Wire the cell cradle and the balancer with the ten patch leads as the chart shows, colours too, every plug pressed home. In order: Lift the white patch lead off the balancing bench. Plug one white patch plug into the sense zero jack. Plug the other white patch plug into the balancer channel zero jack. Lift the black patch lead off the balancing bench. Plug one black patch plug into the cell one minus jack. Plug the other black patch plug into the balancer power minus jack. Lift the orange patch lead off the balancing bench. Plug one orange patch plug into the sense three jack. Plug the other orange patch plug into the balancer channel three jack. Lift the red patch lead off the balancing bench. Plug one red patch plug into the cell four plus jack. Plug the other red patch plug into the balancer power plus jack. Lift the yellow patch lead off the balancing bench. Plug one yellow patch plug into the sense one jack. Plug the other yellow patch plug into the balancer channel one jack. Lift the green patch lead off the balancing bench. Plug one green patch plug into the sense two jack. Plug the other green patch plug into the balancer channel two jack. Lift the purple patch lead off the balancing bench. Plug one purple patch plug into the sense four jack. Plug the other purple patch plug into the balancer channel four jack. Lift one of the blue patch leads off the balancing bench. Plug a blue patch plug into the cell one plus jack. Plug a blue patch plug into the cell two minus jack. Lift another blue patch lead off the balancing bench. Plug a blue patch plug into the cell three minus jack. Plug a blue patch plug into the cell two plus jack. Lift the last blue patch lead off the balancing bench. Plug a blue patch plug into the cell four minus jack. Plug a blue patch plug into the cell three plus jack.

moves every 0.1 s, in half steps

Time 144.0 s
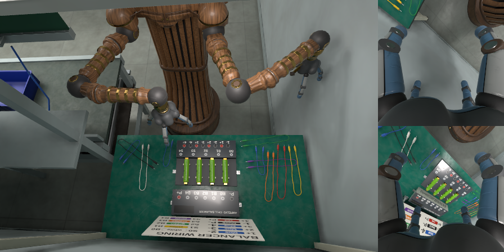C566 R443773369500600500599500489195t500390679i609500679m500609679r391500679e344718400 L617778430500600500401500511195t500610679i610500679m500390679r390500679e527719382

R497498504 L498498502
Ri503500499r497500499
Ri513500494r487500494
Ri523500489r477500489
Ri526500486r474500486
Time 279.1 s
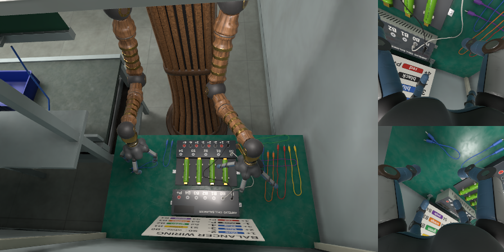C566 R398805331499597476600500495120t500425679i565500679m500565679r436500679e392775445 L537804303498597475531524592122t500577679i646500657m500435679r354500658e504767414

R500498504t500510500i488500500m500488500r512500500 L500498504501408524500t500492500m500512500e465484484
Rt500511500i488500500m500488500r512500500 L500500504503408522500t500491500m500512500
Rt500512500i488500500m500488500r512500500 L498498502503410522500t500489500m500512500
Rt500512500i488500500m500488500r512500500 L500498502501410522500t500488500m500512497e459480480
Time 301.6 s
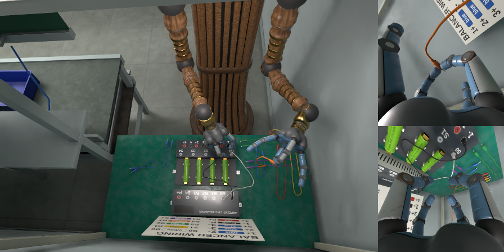C566 R511809345533587463594465502060t500461679i539500679m500540679r460500679e463777468 L557735301439500421493600506005t500512661i616500677m501487661r385500677e584777451

hold
hold
hold
hold
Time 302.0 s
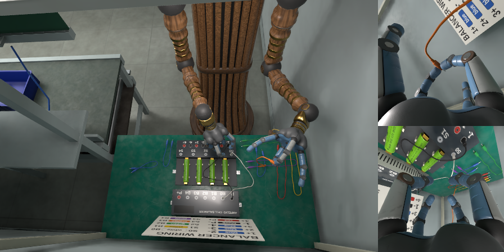C566 R511809345533587463594465502060t500461679i539500679m500540679r460500679e463777468 L557735301439500421493600506004t500512661i615500677m501488662r385500677e584777451

L519494517
L540490534m498518485
L554488546
L564486551
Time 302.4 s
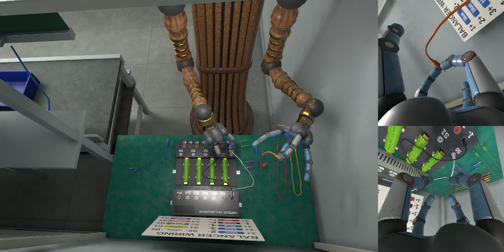C566 R511809345533587463594465502060t500461679i539500679m500540679r460500679e463777468 L565733307439501421493600506004t500512661i615500677m501488662r385500677e585777454

L569484555
L569486555
L566486553
R502498502 L560484549
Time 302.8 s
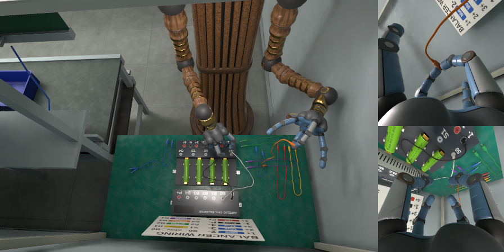C566 R511809345533587463594465502060t500461679i539500679m500540679r460500679e463777468 L580730318439501420493600506004t500512661i615500677m500488662r385500677e586777460

R518502503 L546480540
R538506504 L529476527
R560508507 L515470513
R576508509 L504464504
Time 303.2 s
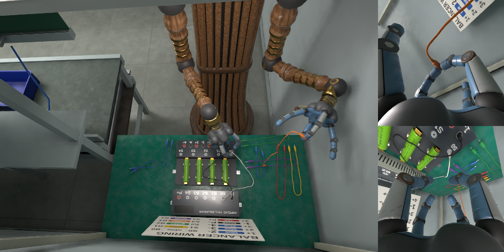C566 R520810345533587463594465502060t500461679i539500679m500540679r460500679e463777466 L588725324439501421493600506004t500512661i615500677m500488662r385500677e586777459

R586510508 L500456502
R588512508 L498448502
R589512510 L498430502
R589510510 L496412504
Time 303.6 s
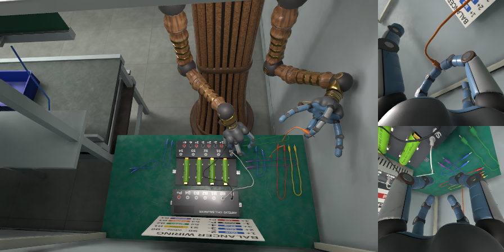C566 R540813346533587463594465502060t500461679i539500679m500540679r460500679e465777460 L588713324439500421493600506004t500512661i615500677m500488662r385500677e587777450

R587510510 L496404502
R580510508 L496404502
R564508507 L496418502
R546504508 L498438502e503484430
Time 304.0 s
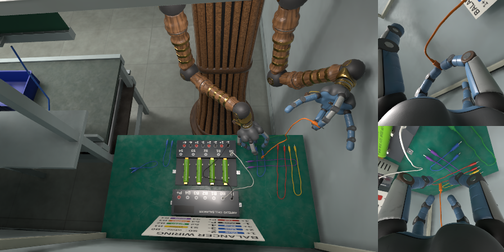C566 R558816348533587463594465501060t500461679i539500679m500540679r460500679e469776452 L588694324439501421493600506004t500512661i615500677m500488662r385500677e589774431

R522500507 L496464504498502500500
hold
hold
R498498502
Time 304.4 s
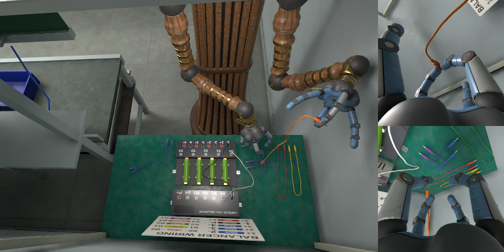C566 R561816348533587463594465502060t500461679i539500679m500540679r460500679e469776451 L588689324439500421493600506004t500512661i615500677m500488662r385500677e589773425

Lt500489493m498519484
L498498502
hold
hold
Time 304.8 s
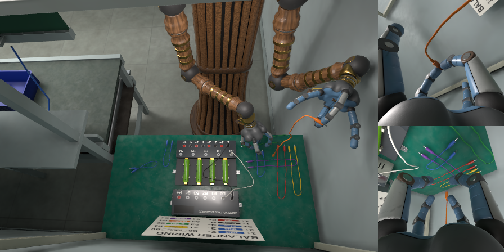C566 R561816348533587463594465502060t500461679i539500679m500540679r460500679e469776451 L588690324439500421493600506004t500512662i615500677m500488662r385500677e589773425

hold
hold
hold
hold
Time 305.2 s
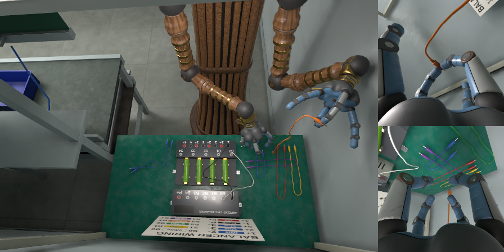C566 R561816348533587463594465502060t500461679i539500679m500540679r460500679e469776451 L588689324439500421493600506004t500512663i615500677m500488662r385500677e589773425

hold
hold
hold
hold
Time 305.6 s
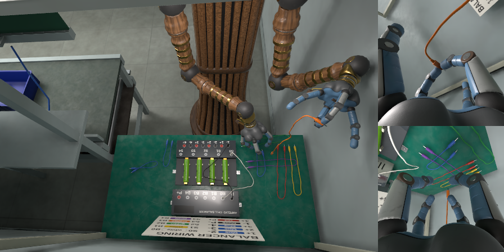C566 R561816348533587463594465502060t500461679i539500679m500540679r460500679e469776451 L588689324439500421493600506004t500512663i615500677m500488662r385500677e589773425

hold
hold
Lt500489491m500518485
hold
